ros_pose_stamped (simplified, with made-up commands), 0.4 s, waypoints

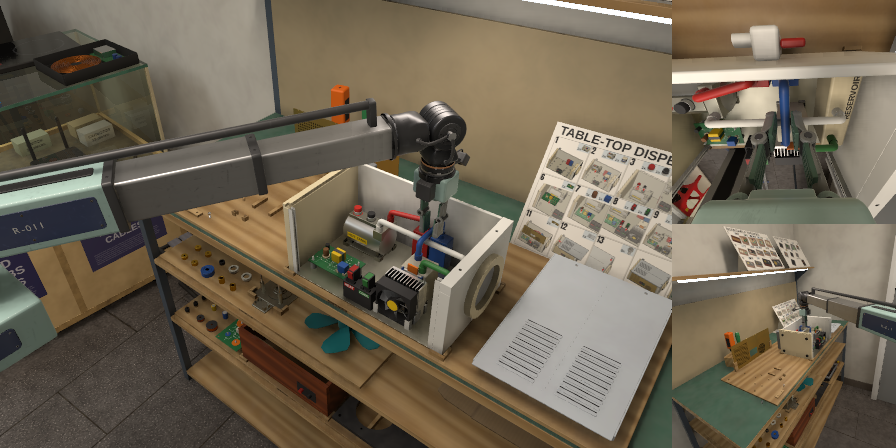R 769 -500 152, 0 0 -100, 0 -100 0, 18. Base. Camera -33 -926 829, 61 52 -60, 63 -77 -2
pose: {position: {x: 0.7690, y: -0.5004, z: 0.1516}, orientation: {x: 1.000, y: -0.002, z: 0.002, w: 0.000}}
gripper: {position: 0.0182}
base: {forward: 0.0000, left: 0.0000, turn_left: 0.000}

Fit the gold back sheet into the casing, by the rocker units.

pose: {position: {x: 0.7693, y: -0.5012, z: 0.1657}, orientation: {x: 1.000, y: -0.002, z: 0.002, w: -0.001}}
base: {forward: -0.0002, left: 0.0000, turn_left: 0.000}
